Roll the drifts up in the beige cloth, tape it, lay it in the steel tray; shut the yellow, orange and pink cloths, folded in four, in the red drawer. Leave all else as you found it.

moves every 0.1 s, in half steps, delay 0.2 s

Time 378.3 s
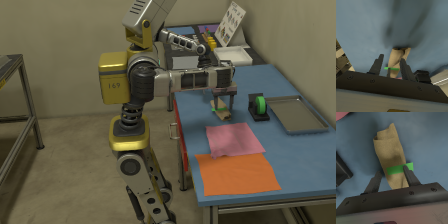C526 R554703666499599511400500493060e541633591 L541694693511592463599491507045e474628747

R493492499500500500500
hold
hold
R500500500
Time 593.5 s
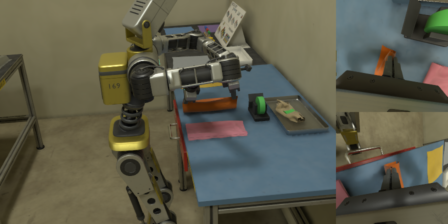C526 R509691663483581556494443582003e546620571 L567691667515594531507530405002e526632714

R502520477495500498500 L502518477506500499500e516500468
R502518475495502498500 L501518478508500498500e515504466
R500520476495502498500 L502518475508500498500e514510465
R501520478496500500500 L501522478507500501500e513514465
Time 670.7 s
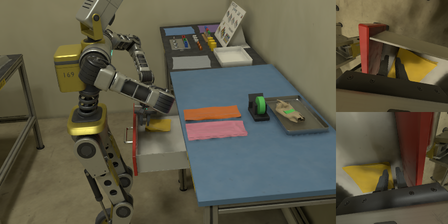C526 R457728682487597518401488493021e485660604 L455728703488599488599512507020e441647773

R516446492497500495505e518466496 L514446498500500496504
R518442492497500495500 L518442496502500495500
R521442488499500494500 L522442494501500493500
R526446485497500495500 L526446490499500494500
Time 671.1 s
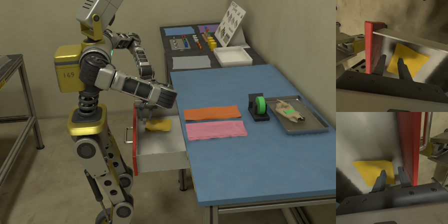C526 R460717680490598517401491493033e489653603 L458717702492599489599508507033e441643774

R532450483497500495504 L532450487498500496505
R535450481497500495500 L534450484498500496500
R534450482497500495500 L534452484499500494500e527476492
R532456483497500495500 L531454486e526478490
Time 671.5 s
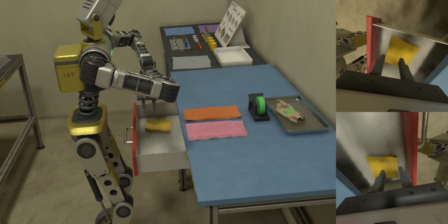C526 R466705677495599516400496493037e491646599 L464706700496599488600505507038e445639773

R529460486498500496503 L527460487500500496500e521484492
R524468489498500496500 L523470492
R516478492 L517478494499500498503
R507488497 L509488496
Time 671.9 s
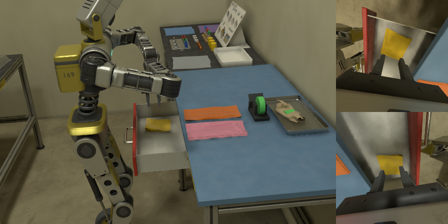C526 R473696673498599515400499493040e493640596 L471696697500599488600501507038e449636772

hold
L500500500
hold
hold
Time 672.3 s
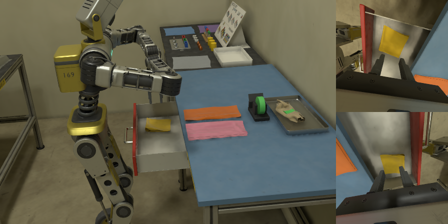C526 R474694673499599514400500493040e493639595 L472694696501599488600500507041e450635771

hold
R516498492 L517496494
R535492486 L533492487
R552488480498500501500 L550488479
R560486477 L560486477
R563484475 L565484474
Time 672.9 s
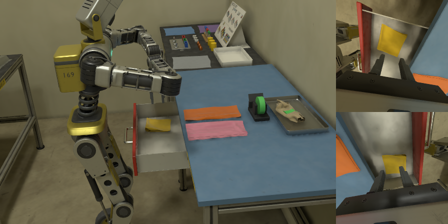C526 R479693671499599514400500493040e493638592 L477693694500599488600501507041e454635768

R565484474499500498500 L565484474
R565484474 L565484474
R565484474e499480478 L566484476
R565492474498500501500 L566490476
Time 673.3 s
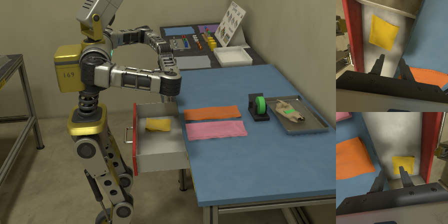C526 R493689665499599513400500493040e493635586 L491690689500599488600501507041e463634761

R566498476 L566498476
R567506478 L566506476
R567510478 L566510476501500497500e531498457
R565514478 L565514478e530496455
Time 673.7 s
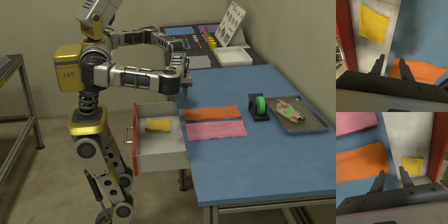C526 R507688660498599512400499493040e493633583 L505688684500599488600501507041e470634752

R565514478 L565514478
R567512478 L567512478502500499500
R567512478 L567512478
R564514477 L565514478
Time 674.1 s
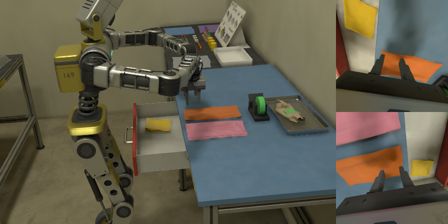C526 R521691655498599512400499493040e493634583 L519691679500599489600500507041e477634741

R563518479 L563518479
R552528484 L554526484
R541536489 L541536489
R530534493 L529534495
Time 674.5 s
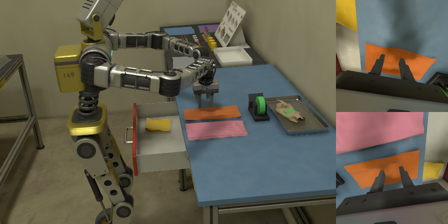C526 R533693651498599512400499493040e493635585 L532694675500599489600501507041e481635732

R521524497 L521526497
R510512498 L512512497
L504504498
hold
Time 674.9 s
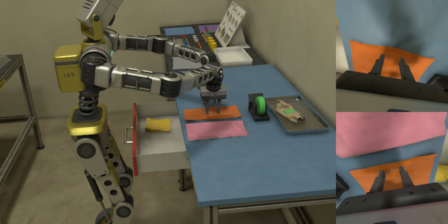C526 R541700650498599512400499493040e493638590 L539701673500599489600500507041e482638723

R500500500
hold
R503504501 L500504500
R501510502499502498500 L502508499502500499500
R499514503e502498504 L502514499503502501500
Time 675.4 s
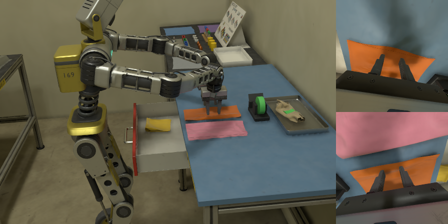C526 R541701649499599512400500493040e493639590 L539701673501599489600500507041e482638723

R500518500498502501500 L502518499
R501518502498502501500 L502520499
R501518502 L503518501502502499500
R501514502500502500500 L502514499
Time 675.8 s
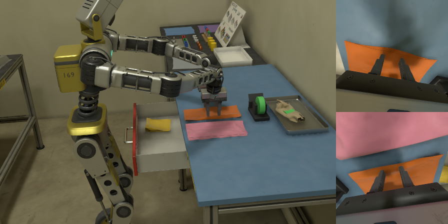C526 R541704650499599511400500494040e493639591 L539704673500600490600500506041e482640721

R500510500 L502510499
R498506501 L502506499
hold
R500504500498500501500
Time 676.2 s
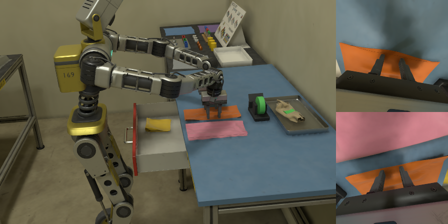C526 R541706650499599511400500495040e493640592 L540706673501600491600500505041e482641720

hold
hold
R500504500500500500494 L500504500500502500493
hold
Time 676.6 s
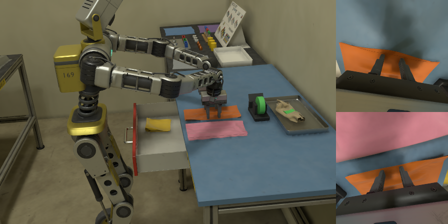C526 R541706650500599510400500495040e493640592 L540706673501600491600500505041e482641720

hold
hold
R499504498501500502495 L500504500500500500495
hold
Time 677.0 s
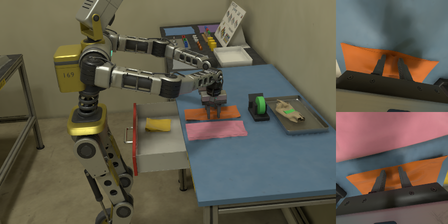C526 R541706650500599510400500495034e493640592 L540706673501600491600500504034e482641720

hold
R500504500500500500495 L500504500500500500495
hold
hold
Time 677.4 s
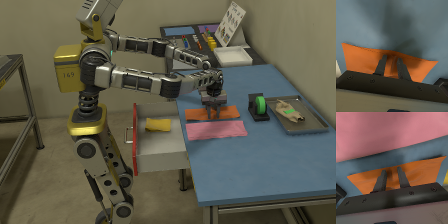C526 R541706650500599511400500495029e493640592 L540706673501600491600500504029e482641720

R499504498500502500494 L501504502500500500495
hold
hold
hold
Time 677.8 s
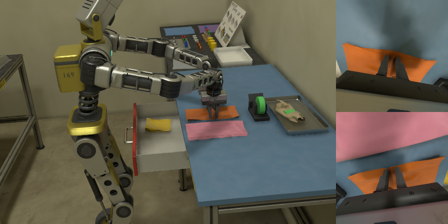C526 R541706650500599511400501496019e493640592 L540706673501600491600499504020e482641720

R502504499498500501495 L500504500501498502494
hold
L500504500500500500500
hold
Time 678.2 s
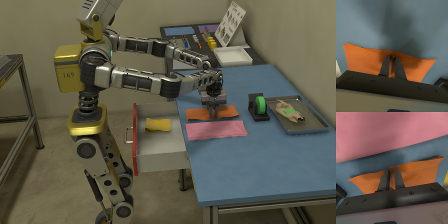C526 R541706650500599510400500496014e493640592 L540706673500600492600500505014e482641719

R500502500500500500496 L501504502500500500496
hold
hold
hold
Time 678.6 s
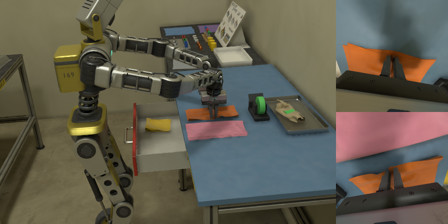C526 R541706650500599510400500496010e493640592 L540706673501600492600500504010e482641720

R502502499500500500497 L500504500500500500497
R502502499500500500497
L498504501500500500504
hold
L501504502498500501495
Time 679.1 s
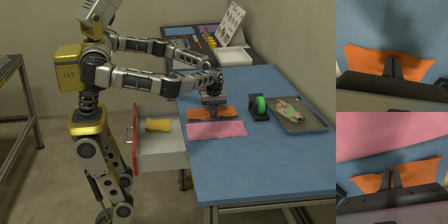C526 R541706650500599510400500496007e493640592 L540706673501600492600499504004e482641720

hold
L498504501501500502500
hold
hold
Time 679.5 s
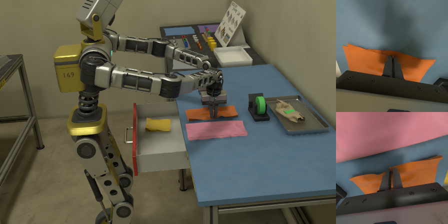C526 R541706650500599510400500496007e493640592 L540706673501600491600500504002e482641720

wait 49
R500496500 L501498502
R500490500 L501490502
R500480500503500501500 L500482500
R500474500 L500476500497500499500
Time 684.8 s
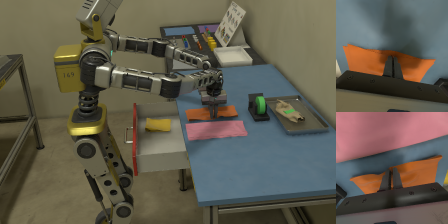C526 R541706650500600510400500496007e493640592 L540706673500600491600500504002e482640720

R500474500 L500472500
R501474502 L500474500
R501474502 L500474500e501482506
R500474500502500499500 L500474500e501482506
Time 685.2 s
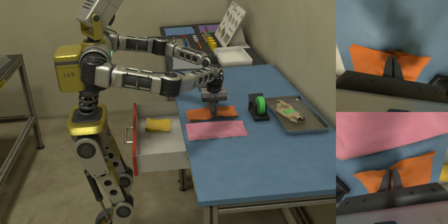C526 R541701650499599511400500496007e493637591 L540701673501600490600500504002e482638722

R500476500 L500476500e502484504
R500478500 L499480498498500501500
R498484501 L500484500
R500490500 L500488500
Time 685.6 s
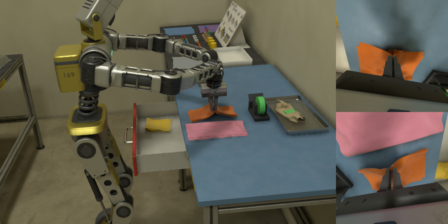C526 R541696650500599512400500496007e493636590 L540696673501600490600500504002e483635722

R500494500
hold
L500500500
hold
